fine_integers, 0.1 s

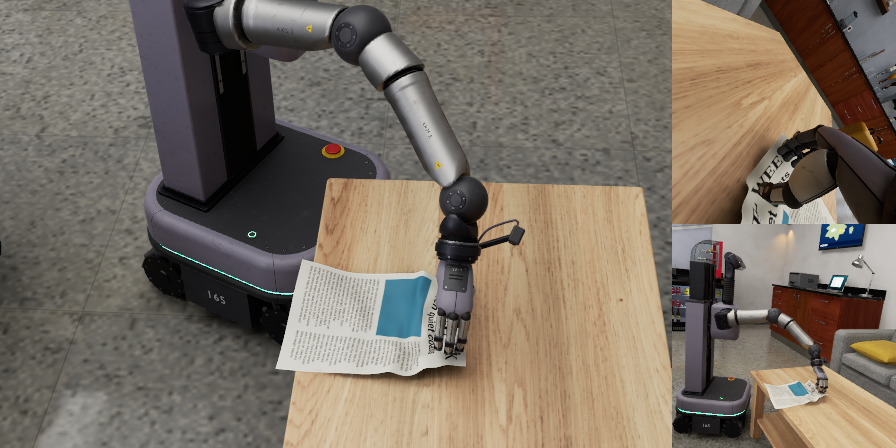R 619 -369 471, -5 -4 -100, 40 -92 2, 40, tips 13 13 104, 17 66 106, 3 66 105, -11 66 102. Camera 1108 -1379 1699, -42 61 -67, 85 53 -5
61895,-36923,47138,30415,6358,-956,3985,1268,1329,10439,1743,6561,10554,333,6587,10528,-1088,6632,10196

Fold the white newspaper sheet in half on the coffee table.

61991,-36859,46590,30405,6374,-921,4000,1287,1311,10438,1740,6589,10555,330,6524,10528,-1090,6611,10193
